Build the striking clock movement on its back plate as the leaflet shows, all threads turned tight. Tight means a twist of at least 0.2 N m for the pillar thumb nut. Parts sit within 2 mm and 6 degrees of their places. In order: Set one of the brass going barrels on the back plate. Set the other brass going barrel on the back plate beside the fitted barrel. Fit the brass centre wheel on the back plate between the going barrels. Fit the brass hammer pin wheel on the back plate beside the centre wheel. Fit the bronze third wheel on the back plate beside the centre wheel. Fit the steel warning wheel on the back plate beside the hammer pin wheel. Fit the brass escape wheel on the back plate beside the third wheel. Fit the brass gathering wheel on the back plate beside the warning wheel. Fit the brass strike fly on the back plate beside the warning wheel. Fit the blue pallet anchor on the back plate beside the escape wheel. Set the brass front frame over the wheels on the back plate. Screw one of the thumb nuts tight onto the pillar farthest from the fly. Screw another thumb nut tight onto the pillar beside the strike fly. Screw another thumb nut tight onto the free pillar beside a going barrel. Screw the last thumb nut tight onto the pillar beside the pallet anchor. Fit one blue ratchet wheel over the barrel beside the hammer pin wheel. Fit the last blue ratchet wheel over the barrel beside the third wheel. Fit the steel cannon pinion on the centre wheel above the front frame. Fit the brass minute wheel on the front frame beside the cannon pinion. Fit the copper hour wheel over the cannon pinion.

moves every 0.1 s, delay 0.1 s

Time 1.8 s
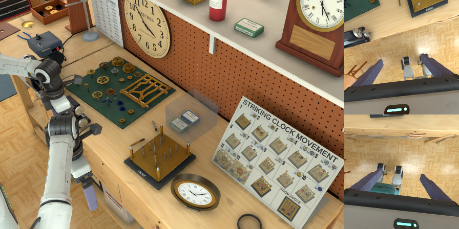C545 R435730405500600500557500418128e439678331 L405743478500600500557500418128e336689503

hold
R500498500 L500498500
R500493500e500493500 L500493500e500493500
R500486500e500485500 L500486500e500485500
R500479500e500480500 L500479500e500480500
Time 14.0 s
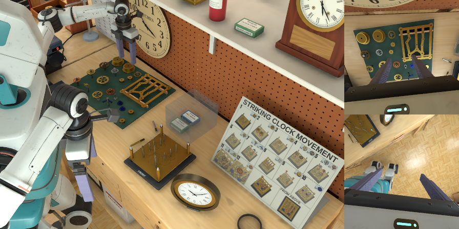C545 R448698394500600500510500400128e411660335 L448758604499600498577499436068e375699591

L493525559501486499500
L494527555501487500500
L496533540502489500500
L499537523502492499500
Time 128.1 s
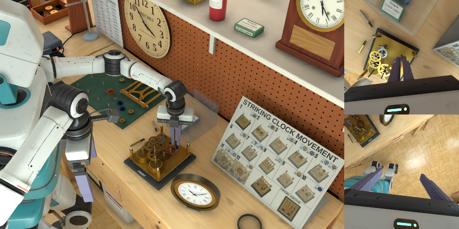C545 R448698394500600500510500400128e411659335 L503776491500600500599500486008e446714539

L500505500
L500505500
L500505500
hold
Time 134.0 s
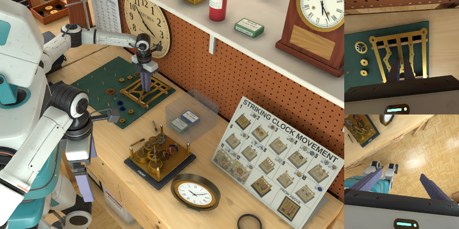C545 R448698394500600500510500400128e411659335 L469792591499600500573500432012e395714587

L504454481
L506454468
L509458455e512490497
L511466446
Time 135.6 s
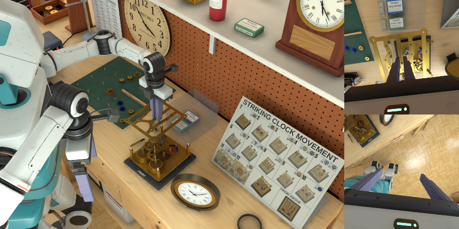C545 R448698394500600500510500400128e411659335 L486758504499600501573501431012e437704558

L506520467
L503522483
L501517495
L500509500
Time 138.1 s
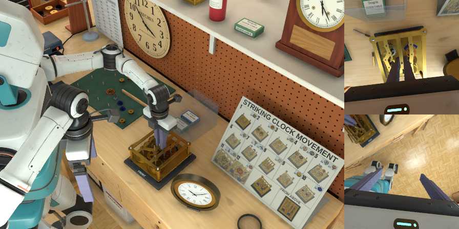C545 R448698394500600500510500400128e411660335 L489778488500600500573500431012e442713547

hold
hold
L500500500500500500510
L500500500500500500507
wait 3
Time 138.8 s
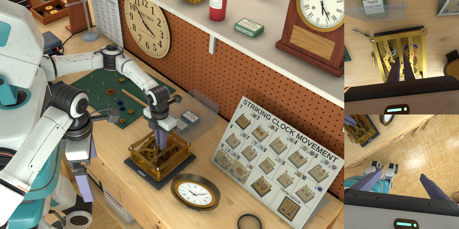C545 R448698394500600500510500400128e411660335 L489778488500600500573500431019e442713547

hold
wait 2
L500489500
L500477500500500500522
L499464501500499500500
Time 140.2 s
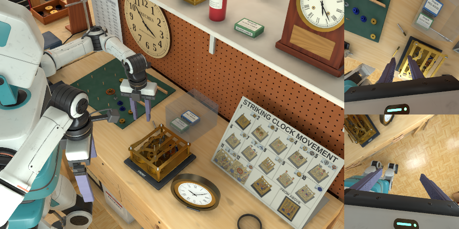C545 R448698394500600500510500400128e411660335 L468761512501600500599499485041e424707572

L460521544500466502500
L464529540500467501500
L469537535500467501500
L477540525500471501500
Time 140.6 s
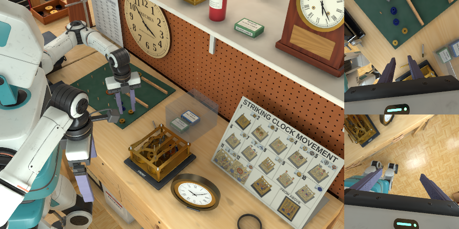C545 R448698394500600500510500400128e411660335 L452770531501600500593499536041e400709586

L486539516500476501500
L493533508501486500500
L497524503
L500513500500500500500
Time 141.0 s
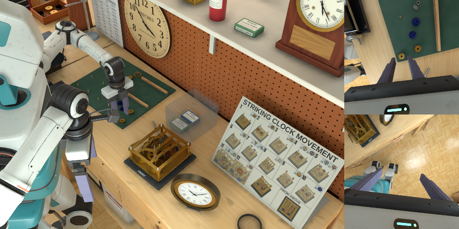C545 R448698394500600500510500400128e411660335 L444787539500600500575500566041e389712589

hold
L500500500
hold
hold
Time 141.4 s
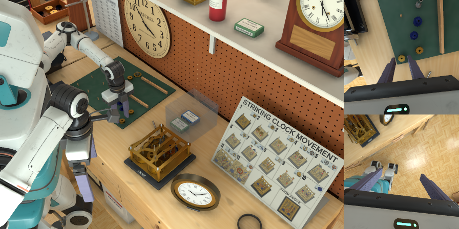C545 R448698394500600500510500400128e411660335 L444790539500600500575500566041e389713589

hold
L500505500
L500510501e501498500
L500511500
L501509500
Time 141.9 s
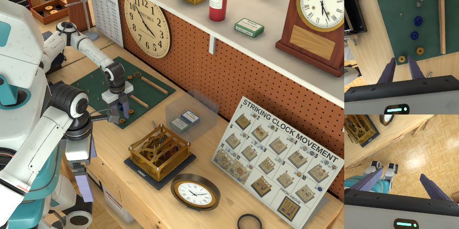C545 R448698394500600500510500400128e411659335 L444792539500600500575500566041e390712589

L500506500
hold
hold
L500500500500500500473
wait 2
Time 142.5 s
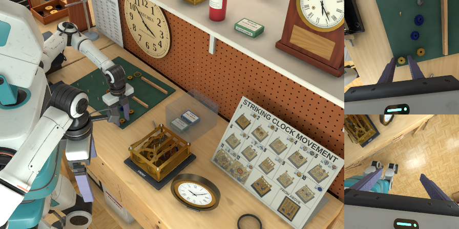C545 R448698394500600500510500400128e411659335 L444795539500600500575500566041e390713589

hold
hold
hold
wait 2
L500487499
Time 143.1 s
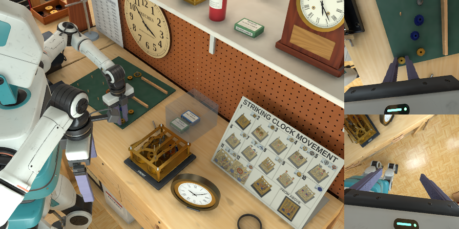C545 R448698394500600500510500400128e411659335 L444795539500600500575500566024e390713589

L501474497
L506465489500497500500
L511462480500492500500
L516466471500478500500
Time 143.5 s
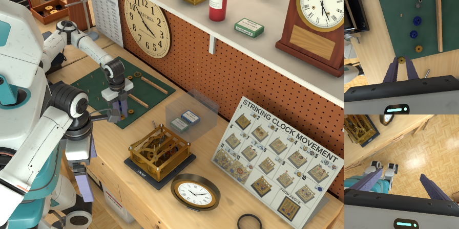C545 R448698394500600500510500400128e411659335 L445785537500600500574500568024e391711589

L519473465500462500500
L520479461500455501500
L521484459500454500500
L522488458500454500500e545499471
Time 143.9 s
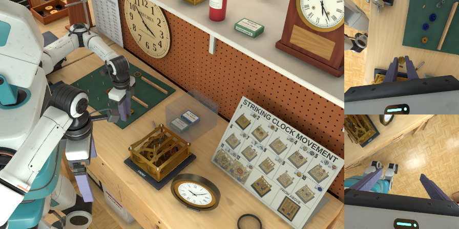C545 R448698394500600500510500400128e411659335 L453773522500600500534500594024e408712582

L523491457500453499500e542497469
L523493457500453499500
L523495457500454499500
L523496457500454499500
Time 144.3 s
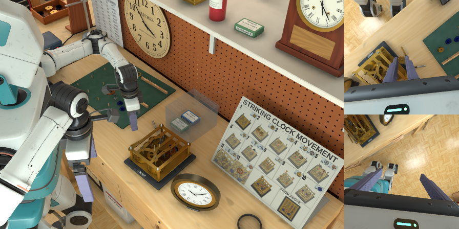C545 R448698394500600500510500400128e411659335 L463768504500600500466499594024e427711569

L522497457500454499500
L523498457499454499500
L523499456499455499500
L524499454500462499500
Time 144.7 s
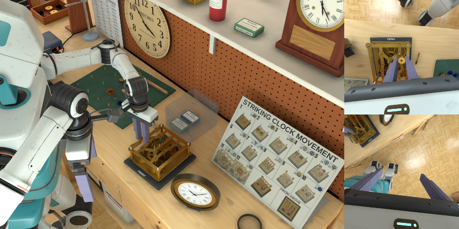C545 R448698394500600500510500400128e411659335 L473767485499600501414499550024e440712551

L525500453500471499500
L524501456499480499500
L520502462499487499500
L513506476500492499500
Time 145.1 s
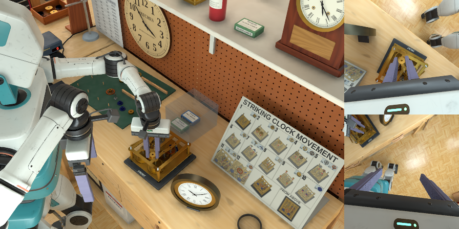C545 R448698394500600500510500400128e411659335 L483767465499600500400499507024e448711530

L506511490500495499500
L502509498
hold
hold
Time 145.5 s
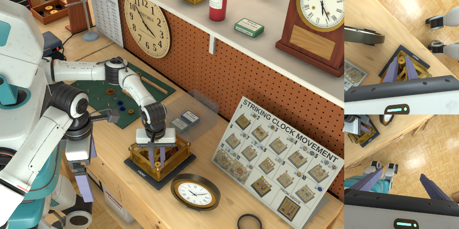C545 R448698394500600500510500400128e411659335 L487770459500600500400500498024e450712523

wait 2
L499500500
L499501500
L500504500
L500506500
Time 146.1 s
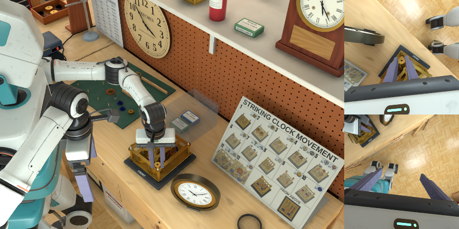C545 R448698394500600500510500400128e411659335 L487771459500600500400500498024e449712523

L500506500
L500505500
L500505500
L500505500
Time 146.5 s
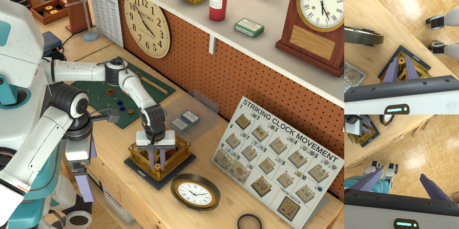C545 R448698394500600500510500400128e411659335 L487773459500600500400500498024e449713523

L500504500
hold
L500500500
hold
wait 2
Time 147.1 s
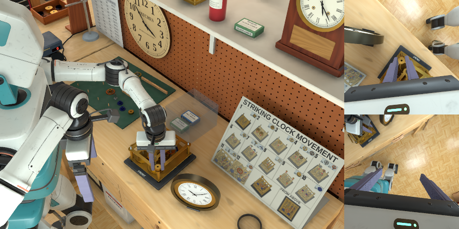C545 R448698394500600500510500400128e411659335 L487774459500600500400500498024e449713523

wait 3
L500502500
L500503500500503500500
L500504500500522500500
L500504500500542500500
L500504500500552500500
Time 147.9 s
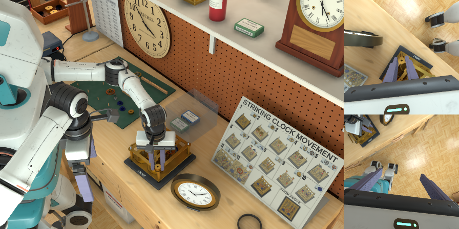C545 R448698394500600500510500400128e411659335 L487774459500600500401500512024e449713523

L500504500500554500500
L500504500500554500500
L500504500500554500500
L500504500500554500500
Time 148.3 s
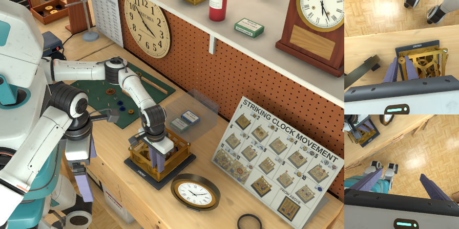C545 R448698394500600500510500400128e411659335 L487774459500600500438500578024e449712524

L500504500500554501500
L500504500500554501500
L500504500500554500500
L500504500500554500500
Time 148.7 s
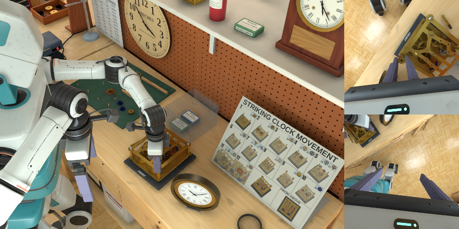C545 R448698394500600500510500400128e411659335 L487774459500600500513500599024e450710524

L500504500500554500500
L500503500500554500500
L500503500500554501500
L500503500500554501500
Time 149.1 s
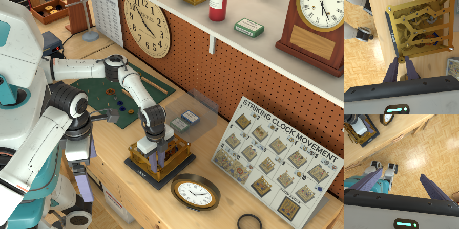C545 R448698394500600500510500400128e411659335 L487774459500600500580500560024e450709524

L500503500500554500500
L500503500500554500500
L500503500500554500500
L500503500500554500500
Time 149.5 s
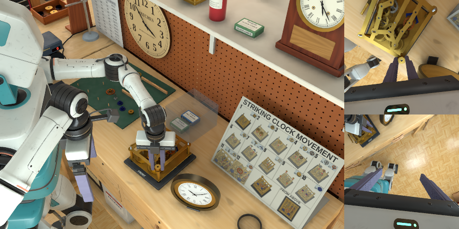C545 R448698394500600500510500400128e411659335 L487774459500600500599500484024e450708524

L500503500500555501500
L500503500500555501500
L500503500500554500500
L500503500500554500500
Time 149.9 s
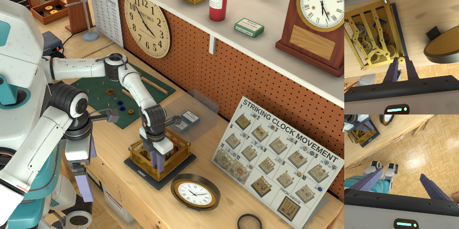C545 R448698394500600500510500400128e411659335 L487774459500600500557500418024e450707524

L500503500500554500500
L500503500500554500500
L500503500500554500510
L500503500500554500509
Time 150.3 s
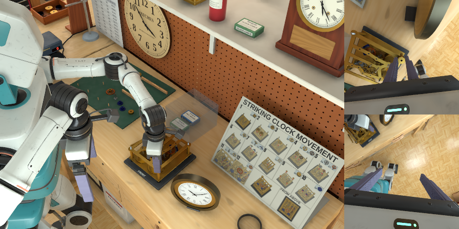C545 R448698394500600500510500400128e411659335 L487774459500600500480500402024e450707524

L500503500500546500500
L500501500500508500500
L500499500500468500500
L500498500500449500500
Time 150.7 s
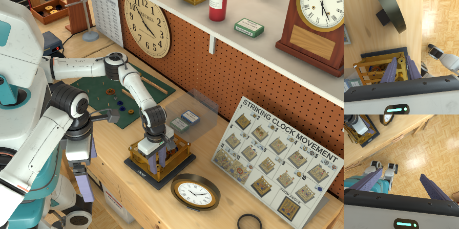C545 R448698394500600500510500400128e411659335 L487775459500600500434500425033e450707524

L500499500500445500500
L500500500500444500500
L500500500500444500500
L500500500500444500500
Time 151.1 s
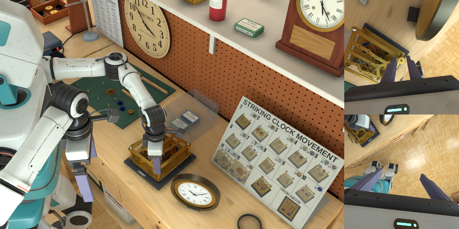C545 R448698394500600500510500400128e411659335 L487774459500600500508500400033e450707524

L500500500500445500500
L500501500500445500500
L500501500500445500500
L499500500500445500500
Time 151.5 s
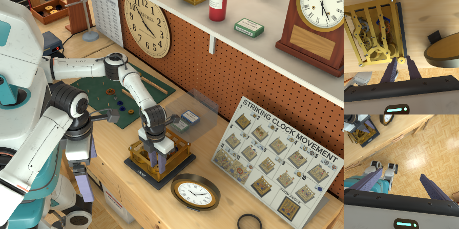C545 R448698394500600500510500400128e411659335 L487774459500600500579500439033e450707524

L499500500500444500500e500506499
L500500500500444500500
L501500500500445500500
L500500500500445500500
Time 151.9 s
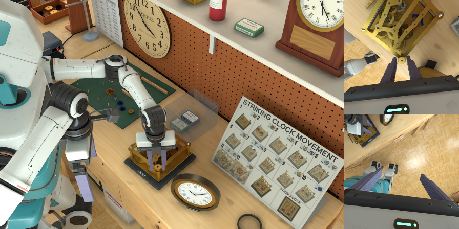C545 R448698394500600500510500400128e411659335 L487774459500600500598500518033e450709524

L500500499500445500500
L500500500500445499500
L500500500500445499500
L500500500500444500500
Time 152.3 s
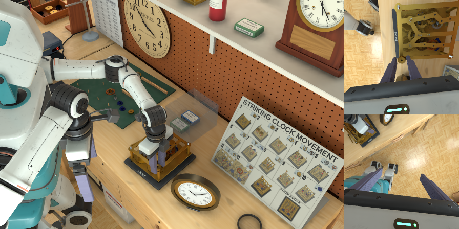C545 R448698394500600500510500400128e411659335 L487774459500600500554500584033e450710524

L500500500500444500500
L500500500500445500500
L500500500500445500500
L500500500500445500500
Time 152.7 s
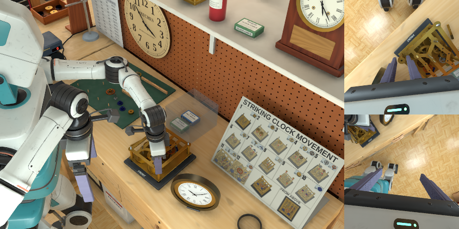C545 R448698394500600500510500400128e411659335 L487774459500600500473500596033e449711524

L500500500500445500500
L500500500500444500500
L500501500500444500485
L500501500500445500500
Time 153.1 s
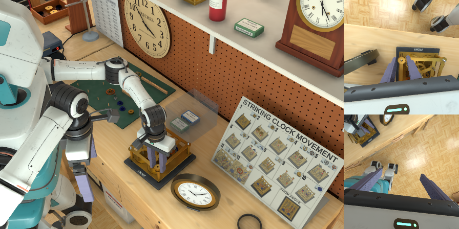C545 R448698394500600500510500400128e411659335 L487774459500600500411500545033e449712524

L500500500500449500500
L500499500500468500500
L499500500500488500500
L500500500
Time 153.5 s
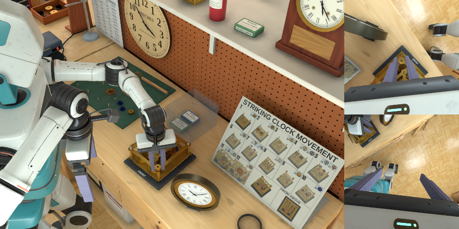C545 R448698394500600500510500400128e411659335 L487774459500600500402500478024e449714524

hold
hold
L500500500500501500490
hold
hold
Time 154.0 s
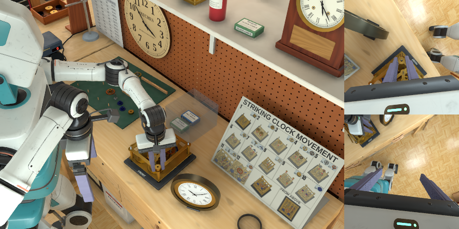C545 R448698394500600500510500400128e411659335 L487774459500600500403500476024e449714524

L500500500500523500500
L500500500500546500500
L500500500500554500500
L500500500501555500500
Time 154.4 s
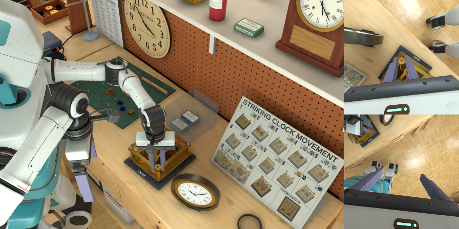C545 R448698394500600500510500400128e411659335 L487775459500600500401500510024e449713524

L500500500501556500500
L500500500500556500500
L500500500500555501500
L500500500500555501500
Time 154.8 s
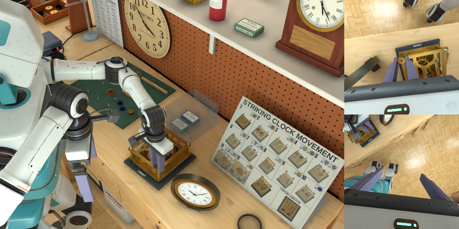C545 R448698394500600500510500400128e411659335 L487775459500600500440500580024e449711524

L500500500500555500500
L500500500500556500500
L500500500500556500500
L500500500500555500500
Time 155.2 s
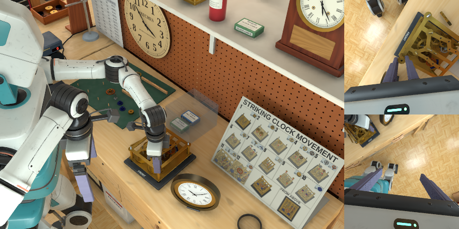C545 R448698394500600500510500400128e411659335 L487775459500600500519500598024e450710524

L500500500500555500500
L500500500500555500500
L500500500500556500500
L500500500500556500500
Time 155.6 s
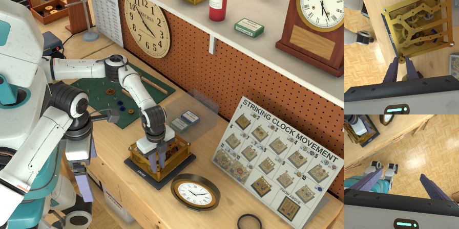C545 R448698394500600500510500400128e411659335 L487775459500600500585500552024e450709524

L500500500500555500500
L500500500500555500500
L500500500500556500500
L500500500500556500500
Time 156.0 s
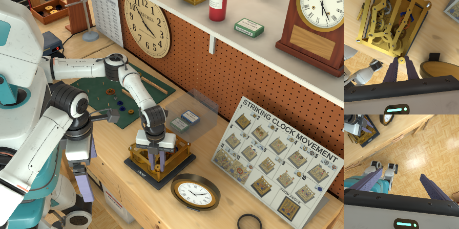C545 R448698394500600500510500400128e411659335 L487775459500600500596500472024e450708524

L500500500500555500500
L500500500500555500500
L500501500500555500500
L500501500500555500500
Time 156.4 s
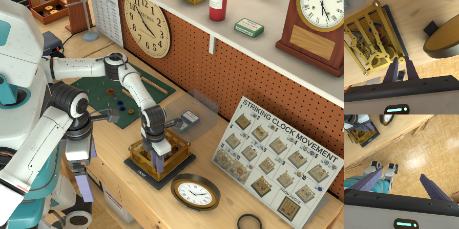C545 R448698394500600500510500400128e411659335 L487775459500600500544500410024e450707524

L500501500500556500500
L500501500501556500510
L500501500501555500508
L500501500500548500500
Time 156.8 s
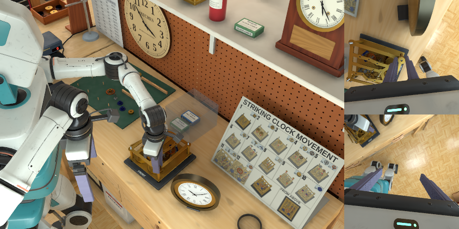C545 R448698394500600500510500400128e411659335 L487775459500600500463500407024e450706524

L500500500500509500500
L500500500500468500500
L500500500500448500500
L500500500500445500500
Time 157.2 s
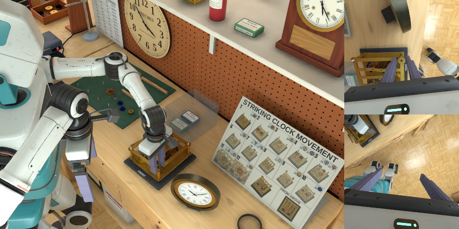C545 R448698394500600500510500400128e411659335 L487775459500600500448500414032e450706524

L500500500500445500500
L500500500500444500500
L500500500500444500500
L500500500500445500500
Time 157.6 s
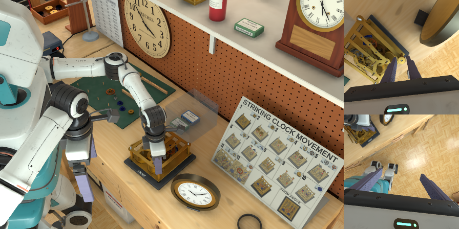C545 R448698394500600500510500400128e411659335 L487775459500600500529500404032e450707524

L500500500500445500500e500506499
L500500500500445500500
L500500499500445500500
L500500500500444499500
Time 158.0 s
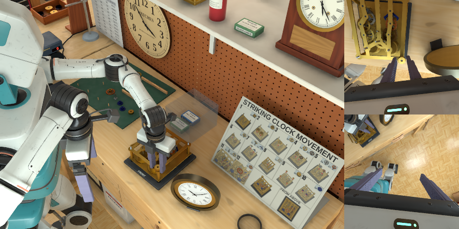C545 R448698394500600500510500400128e411659335 L487775459500600500590500456032e450709524

L500500500500444499500
L500500500500445500500
L500500500500445500500
L500500500500445500500
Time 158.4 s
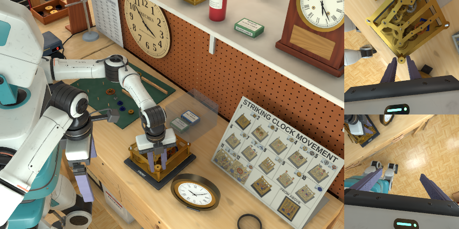C545 R448698394500600500510500400128e411659335 L487775459500600500593500537032e450709524

L500500500500445500500
L500500500500444500500
L500500500500444499500
L500500500500445499500
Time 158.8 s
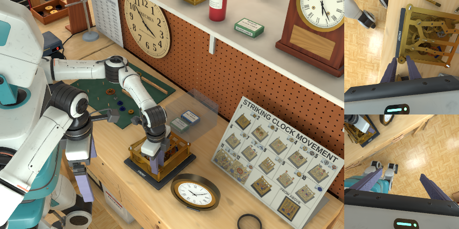C545 R448698394500600500510500400128e411659335 L487775459499600500535500594032e450710524

L500500500500445500500
L500500500500445500500
L500500500500445500500
L500500500500445500500
